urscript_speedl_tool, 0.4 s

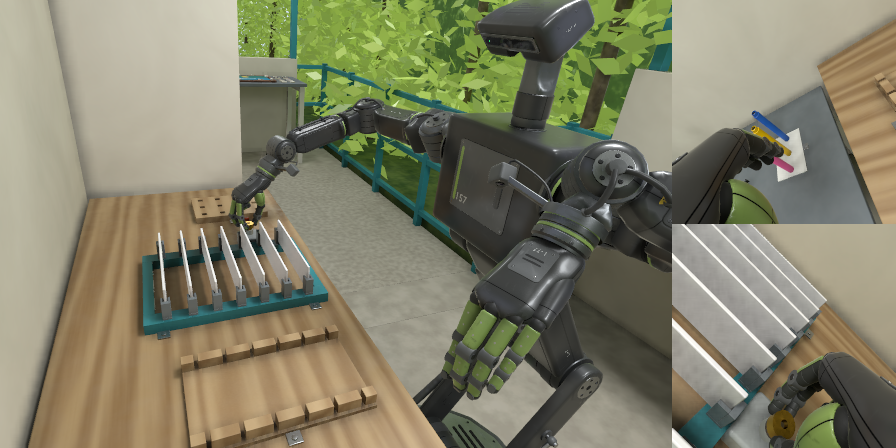R -204 528 1070, 1 100 -1, -83 0 -56, 17, tips 9 30 123, 25 59 125, 6 64 125, -10 42 56, -22 42 51. L 193 327 375, 0 100 0, 81 0 59, 96, tips 15 12 123, 21 -106 124, 4 -106 125, -13 -107 122, -28 -104 102. Base. Camera 1434, 3 43 90, 100 -7 0

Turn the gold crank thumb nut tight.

speedl(in_tool([-0.002, 0.000, 0.003, 0.02, 0.00, 0.73]), a=5) # right
rq_move(251) # right
set_thumb([0.006, -0.001, 0.001]) # right
set_index([0.000, 0.000, 0.000]) # right
set_middle([0.000, 0.000, 0.000]) # right
set_ring([0.000, 0.000, 0.000]) # right
set_little([0.000, 0.000, 0.000]) # right
speedl(in_tool([0.000, 0.000, 0.000, 0.00, 0.00, 0.00]), a=5) # left
rq_move(0) # left
set_thumb([0.000, 0.000, 0.000]) # left
set_index([0.000, 0.000, 0.000]) # left
set_middle([0.000, 0.000, 0.000]) # left
set_ring([0.000, 0.000, 0.000]) # left
set_little([0.000, 0.000, 0.000]) # left
set_base([0.000, 0.000, 0.000])
